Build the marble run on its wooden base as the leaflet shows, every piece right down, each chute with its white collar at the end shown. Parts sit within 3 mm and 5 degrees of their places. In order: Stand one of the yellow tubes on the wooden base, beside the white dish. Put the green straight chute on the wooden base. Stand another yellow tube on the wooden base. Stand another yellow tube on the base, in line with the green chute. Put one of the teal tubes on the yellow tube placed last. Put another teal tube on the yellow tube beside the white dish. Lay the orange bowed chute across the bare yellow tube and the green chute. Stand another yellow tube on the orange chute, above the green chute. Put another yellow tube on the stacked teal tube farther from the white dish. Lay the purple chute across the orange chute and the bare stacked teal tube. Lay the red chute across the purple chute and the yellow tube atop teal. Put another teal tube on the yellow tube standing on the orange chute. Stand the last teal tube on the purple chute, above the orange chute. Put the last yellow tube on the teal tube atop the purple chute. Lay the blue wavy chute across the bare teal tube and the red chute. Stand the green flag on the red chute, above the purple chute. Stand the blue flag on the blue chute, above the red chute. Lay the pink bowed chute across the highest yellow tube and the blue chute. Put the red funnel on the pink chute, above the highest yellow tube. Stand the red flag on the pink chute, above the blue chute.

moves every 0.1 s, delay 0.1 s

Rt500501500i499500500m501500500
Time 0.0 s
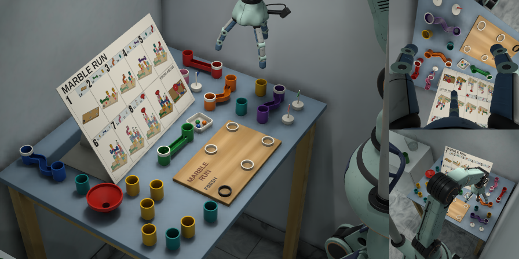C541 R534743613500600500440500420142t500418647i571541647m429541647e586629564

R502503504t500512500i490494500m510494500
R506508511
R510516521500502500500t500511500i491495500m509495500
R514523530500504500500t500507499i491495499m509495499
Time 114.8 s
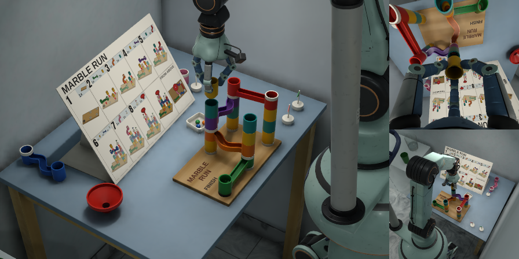C541 R509744573501600500405500469027t500478645i519511645m482511645e567623544

R500512500
R501509500
R501507500
R500506500
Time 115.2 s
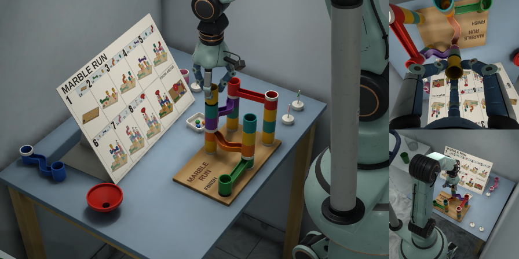C541 R509749573501600500405501469027t500478645i519511645m482511645e563625546

R499505500
R500504500
R500503500
R500502500
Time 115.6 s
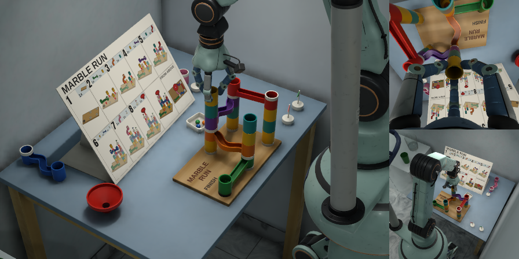C541 R509751573501600500405501469027t500479645i519512645m482511645e562625546

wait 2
R500501500t500515494i481489490m519488490
R500500500t500500501i499500500m501500500
Rt500498500i502501500m498501500
Rt500496500i503502500m497502500
Rt500493499i506503500m494503500
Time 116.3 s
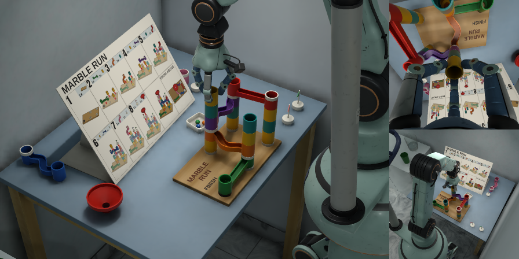C541 R509751573501600500405501469032t500476646i521512645m480512645e562625546

R500499500t500491501i507504501m492504501
R500491500t500494501
R499482499m496502501
R493472496
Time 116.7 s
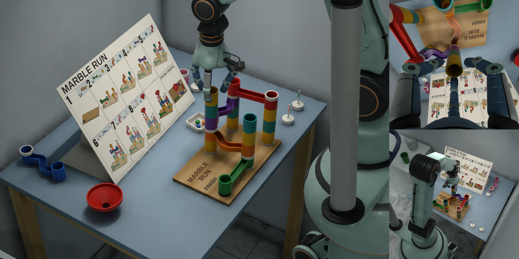C541 R509747573501600500405501469048t500468646i527516646m472516646e565624545

R484466493
R472468487
R462475482
R456483480t500505499i494496498m507496498
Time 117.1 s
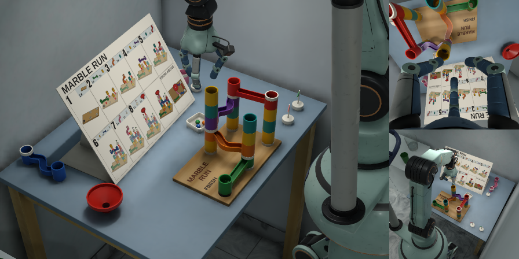C541 R497733568501600500405501469049t500468646i528516646m472516647e565624542

R454489479t500502500i498499500m502499500
R453495479t500507498i491494497m510494497
R452501479t500499501i502501501m499500501
R452507480500502501500i502501501m498501501
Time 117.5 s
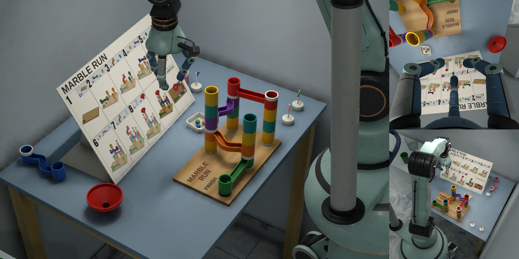C541 R477731558502600500405502469036t500473645i522513645m478512645e552629542

R452512481500503502500
R453515482501505503500
R454517483501507504500
R455519484501508505500
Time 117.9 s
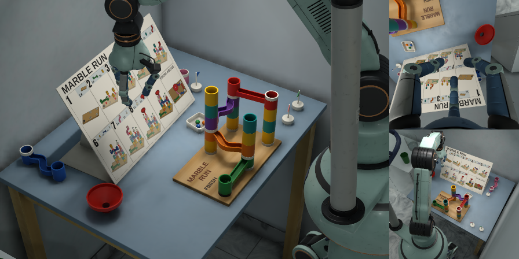C541 R456737550499600501403500476044t500470647i526515646m474515647e536639540

R455521485502508505500
R455523486503509505500
R456525487503510505500
R457527489502510505500
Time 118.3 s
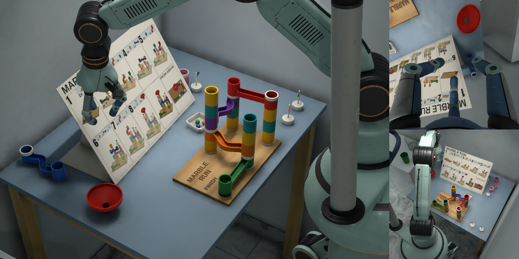C541 R439745544495600505401495488044t500470647i526515646m474515647e525648538

R458529493503510505500
R460533498503509505500
R462537503503508505500
R468540510502507504500
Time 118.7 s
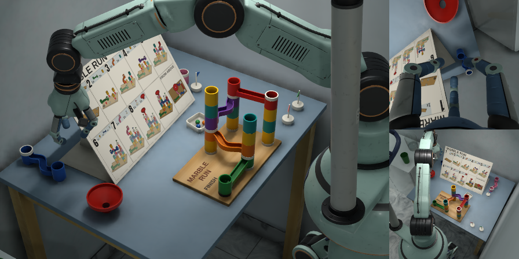C541 R421759541490599510401490501044t500470647i526515646m474515647e511666534

R474542516502506503500
R480541519502504503500
R484537517501502502500
R489527511
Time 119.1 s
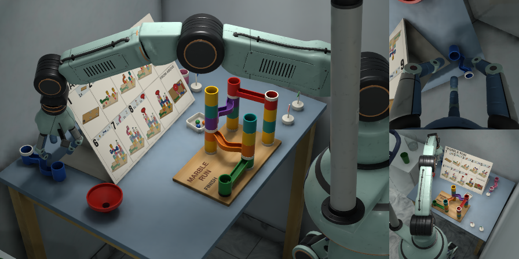C541 R410776547488598513401487509044t500470647i526515646m474515647e502689534

R494519507
R498509504
hold
R500500500
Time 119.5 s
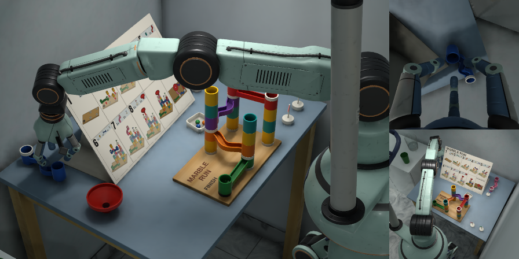C541 R408783549487598513401486509044t500470647i526515646m474515647e500700535

hold
hold
hold
R500506500
R500512499
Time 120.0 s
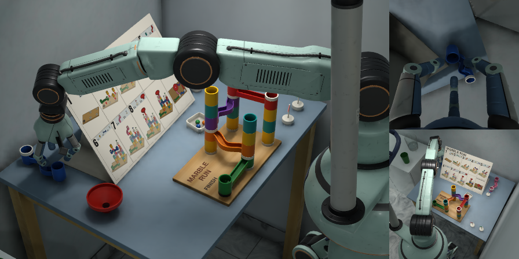C541 R408783549487598513401486509044t500470647i526515646m474515647e500700535

R500517499
R501518500
R501517500
R500514500t500506500i496498500m505497500
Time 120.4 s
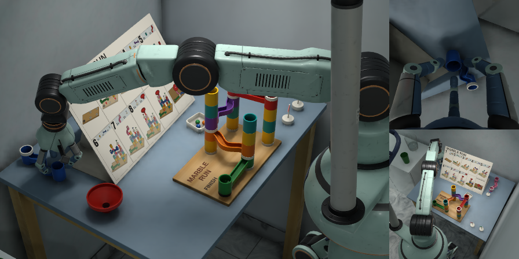C541 R408791549487598513401486509044t500470647i526515646m474515647e500705535

R500510500
R499505500t500506500i496498500
R500502500t500505500i496498500m505497500
Ri496498500
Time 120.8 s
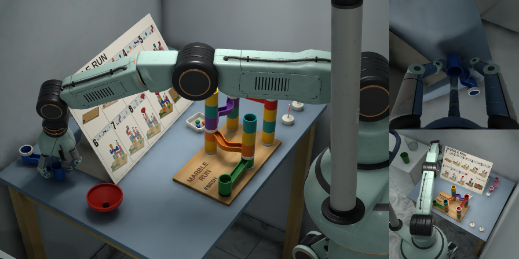C541 R408794549487598513401486509034t500476647i522513646m479512647e499708535

Ri496498500m501500500
Rt500510496i488493495m513493494
Rt500519491i478487488m523487487
Rt500514493i484490491m518489490
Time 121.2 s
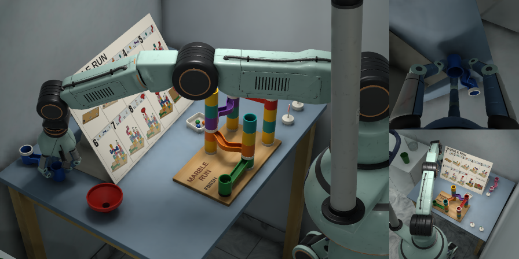C541 R408794549487598513401486509029t500478647i520512647m480512647e499707535

R500498500t500510496i488493494m513492494
R500490500t500509496i489493494m512493494
R500480500t500509496
R501467500500498500500
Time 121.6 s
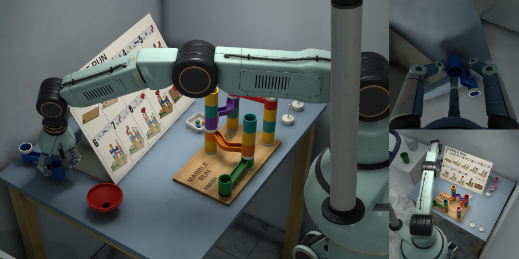C541 R408790549487598513401486509029t500479646i521512646m481511646e500704535

R502457500500494500500t500510495i487493494m513492493
R504450500500490500500t500513495i485492493m515490492
R506447500500486500500t500514494i483491492m517490491
R509447500500482500500t500516493i480489490m520488489
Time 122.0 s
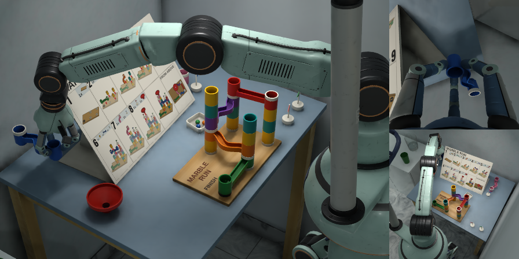C541 R409772549485598512401485498029t500479646i520512646m481511646e502691536

R513447500500479500500t500518492i478487488m522487487
R517448500500476499500
R522451499500473499500t500517492i479488489
R529457499500472500500t500516492i480488489m521488488
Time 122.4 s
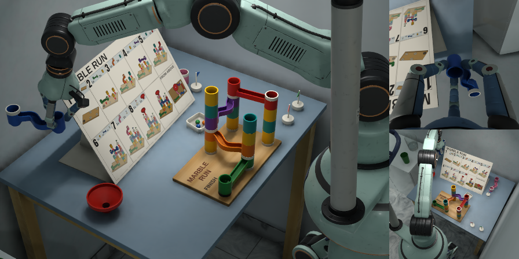C541 R415749549482598507408485465028t500479646i520512646m481511646e510670538

R536461499500471500500
R544471500500471499500
R549483500500471499500
R552492500500471499500
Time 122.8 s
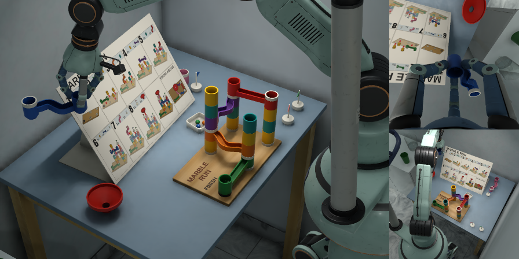C541 R432734548480598499432485429028t500479646i520512646m481511646e525649540

R553497502500473499500
R553500503500475499500
R553501504500476499500
R554501505500479499500
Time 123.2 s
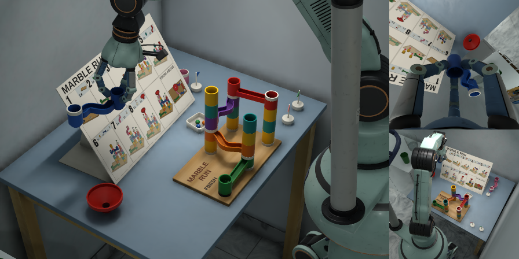C541 R456733549482598491466486407028t500479646i520512646m481511646e542635542

R553500507500483499500
R553500509500486499500
R552500511500490499500
R552501513
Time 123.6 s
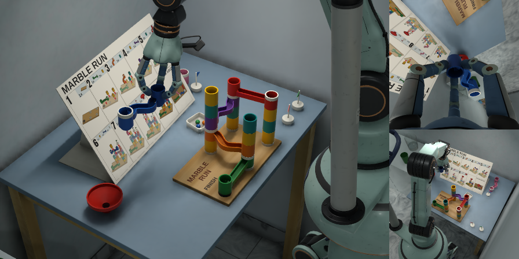C541 R479733553485598487489486402028t500479646i520512646m481511646e558626542

R552501514
R551501516500500498500
R551501518
R549502519500500499500
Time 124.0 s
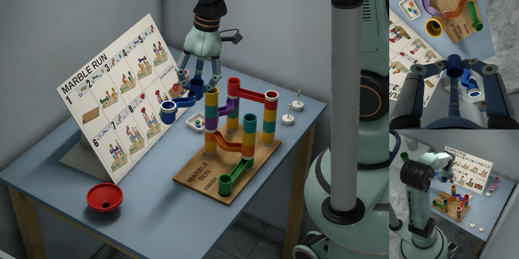C541 R505733561486598487492485401028t500479646i520512646m481511646e577620538

R550503521
R550503522
R548504523
R547505524
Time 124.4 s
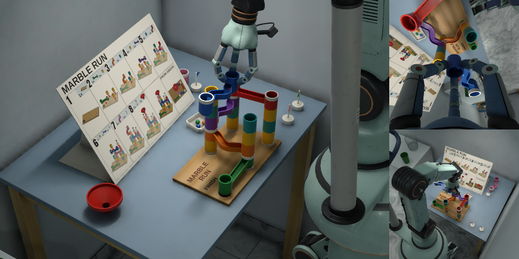C541 R524734569485598486492485401028t500479646i520512646m481511646e585619534

R547507525
R544510523
R537512520
R526513515
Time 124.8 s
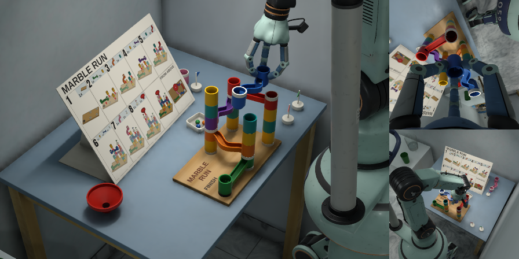C541 R545738580485598486492485401028t500479646i520512646m481511646e585619531

R514512509
R505507504
R501502501
hold
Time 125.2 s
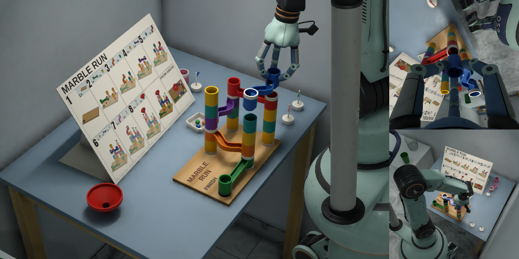C541 R549742582486598486492485401028t500479646i520512646m481511646e583619534

hold
hold
R500507500502499498500
R500513500503498497500
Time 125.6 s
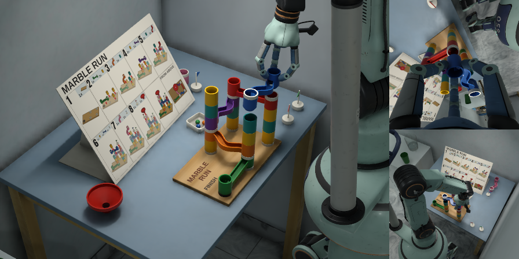C541 R549742582487598487492486401028t500479646i520512646m481511646e583619534

R499514500
R500512500500500499500
R500510500
R500508500
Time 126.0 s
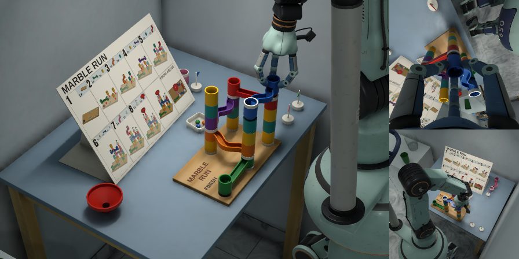C541 R549748582490599489493488401028t500479646i520512646m481511646e581620538

R500506500
R500504499t500515493i479488489m520487488
R500504499
R500503500
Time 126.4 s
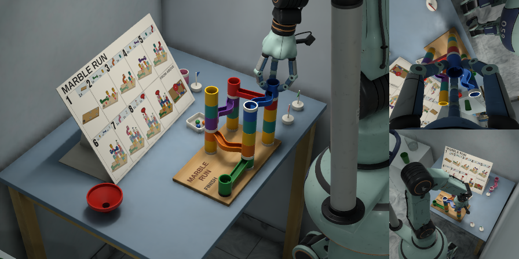C541 R549750582490599489493488401028t500479646i520512646m481511646e580620540

R500502500500499500500
hold
R500502500500500500500t500516493i479488488m521487488
hold
Rt500512495i484490492m516490492
R500501500t500504499i494497498m506496498
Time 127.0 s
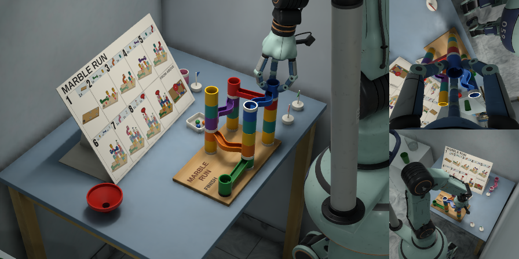C541 R549750582490599489493488401029t500478646i520512646m480511646e580620540

R500500500t500499500i501501500m499500500
Rt500497500i503502500m498501500
Rt500495500i504502500m496502500
Rt500490500i508504501m492505500
R500499500
R500490500i504502500m495503500
